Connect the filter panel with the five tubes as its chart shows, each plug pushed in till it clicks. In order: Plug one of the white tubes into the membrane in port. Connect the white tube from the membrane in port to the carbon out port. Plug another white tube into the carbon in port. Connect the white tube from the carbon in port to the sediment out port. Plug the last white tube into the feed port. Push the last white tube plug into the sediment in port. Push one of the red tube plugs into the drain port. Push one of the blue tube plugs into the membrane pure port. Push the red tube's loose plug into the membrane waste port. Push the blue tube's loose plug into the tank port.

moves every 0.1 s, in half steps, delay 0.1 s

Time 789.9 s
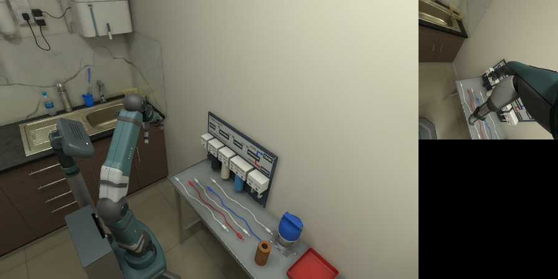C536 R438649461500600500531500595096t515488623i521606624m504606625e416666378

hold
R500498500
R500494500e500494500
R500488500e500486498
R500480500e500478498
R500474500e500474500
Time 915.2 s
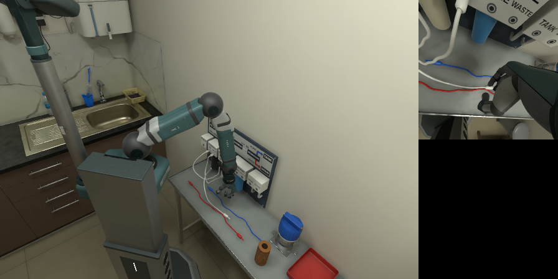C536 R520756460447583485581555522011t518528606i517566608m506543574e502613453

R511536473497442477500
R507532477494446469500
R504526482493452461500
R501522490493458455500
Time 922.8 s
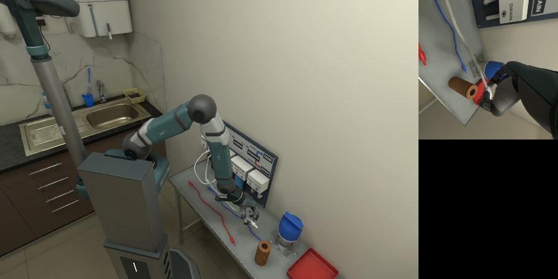C536 R548731403523574436578525557003t518533607i518558608m507545562e491598424

hold
R506504487500502498500
R511508471498506498500
R517510460498508498500
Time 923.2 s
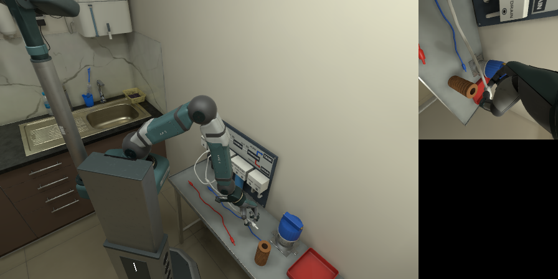C536 R549732400522573436580524555003t518533607i518558608m507545562e492599422

R520512454498508498500
R518512452498508498500
R518512454500508498500
R515512459500508498500
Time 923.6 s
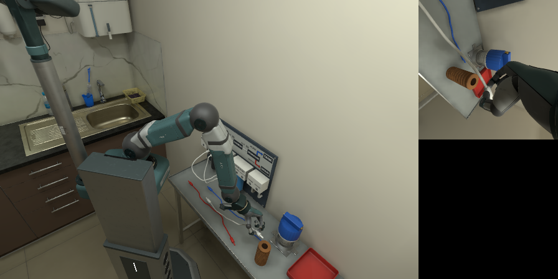C536 R553734389519573434583523550003t518533607i518558608m507545562e493604417

R512508469498506498500
R506504483
hold
hold
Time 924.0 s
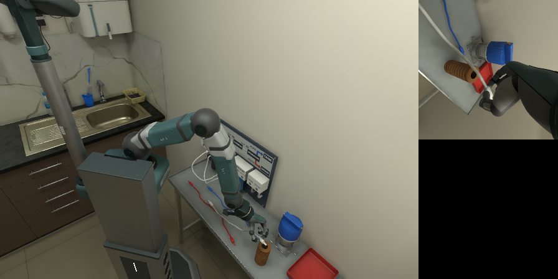C536 R555736385518572433585523548003t518533607i518558608m507545562e494606415

hold
R494494517497492506500
R486486535495484511500
R478480554492476517500
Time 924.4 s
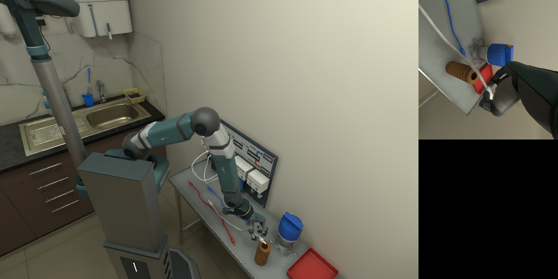C536 R554734389519571433581527552003t518533607i518558608m507545562e493603417

R470478569489468521500
R467474577487462523500i501494497
R466474583487458525500t500506497i501493496
R466474585487458523500t500507497i502492496
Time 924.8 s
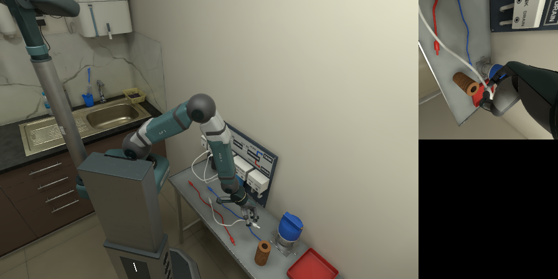C536 R547729405527569433558545568003t518533607i518558608m507545562e489595426

R464474584487456521500t500508496i502491495
R464476586488456519500t500509495i502490494
R463476588490456519500t501510495i502489494
R463476590490454517500
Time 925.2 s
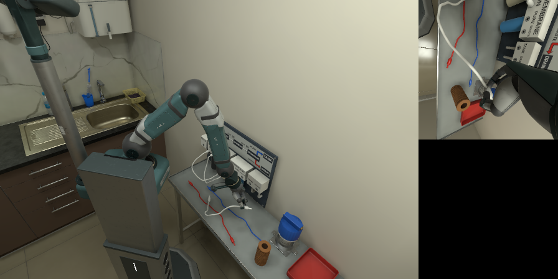C536 R539723423539567437525558578003t517533607i519558608m507545562e483587436

R463478594490452515500
R462480596491454511500
R462482596491454509500
R462484598493456505500
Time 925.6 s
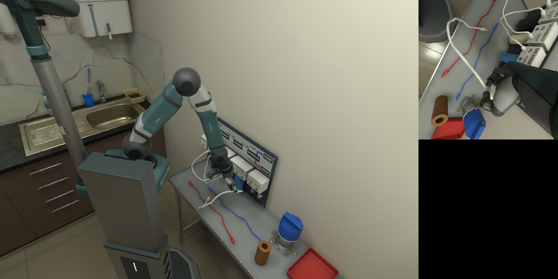C536 R531718444554567449492565576002t517533607i522557608m507545562e476581446

R462486598494458503500
R462488598496460502500
R462490600498464500500
R460494600500466500500
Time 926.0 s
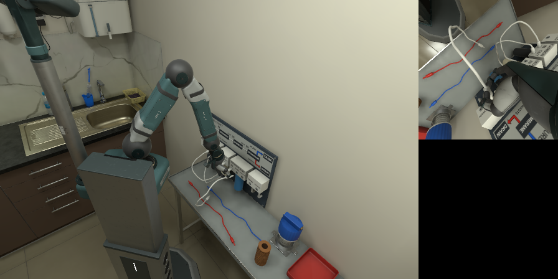C536 R523716465567565464470567567002t517534607i522557608m507545562e470578456

R458496600500470500500
R456498600502474500500
R452502597504476500500
R450504597504480502500t503510495
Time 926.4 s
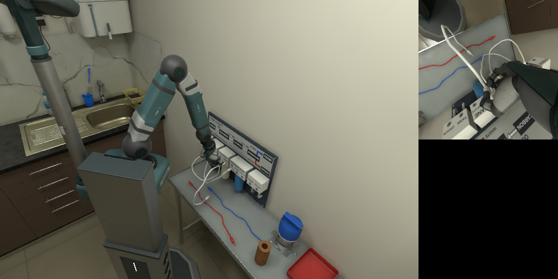C536 R514715485573566480456567560002t517534607i522557608m507545562e464578465

R448506597506486503500
R446508596507490505500
R445512594507494505500
R443514594509496505500
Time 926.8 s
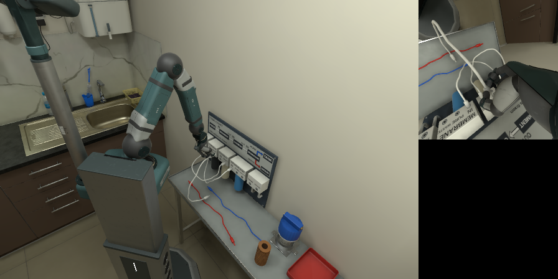C536 R504717505572569489449563559003t518533607i522557608m507545562e460579474

R441518594509496507500
R441520594507496507500
R441524590507496507500
R441530590509498507500
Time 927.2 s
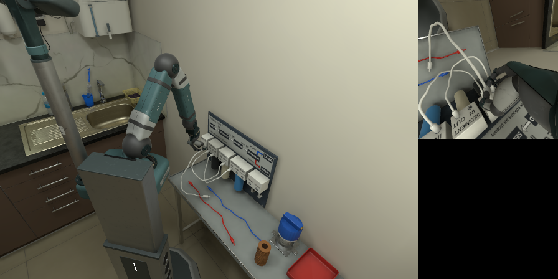C536 R492721524569572495444557560003t518533607i522557608m507545562e455583485

R443534588509498505500
R446540586507498507500
R454546583507500507500
R482556566507504505500
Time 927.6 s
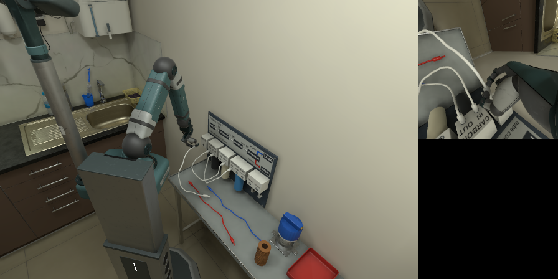C536 R481730542566576499441551563003t518533607i522557608m507545562e452592498

R512562548506508503500
R527548531502508502500
R528528519502506500500
R517512510502504500500t503509496i498491495
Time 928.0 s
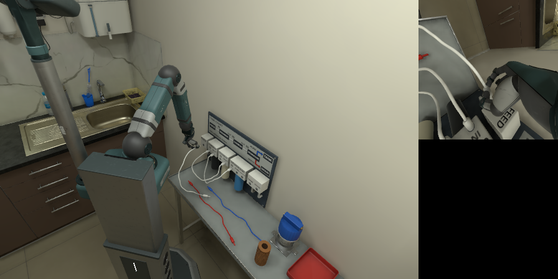C536 R486740550564576497444549567003t518533607i522557608m507545562e456602505

Rt503505497i498494496
Rt502504498i498495497
hold
hold
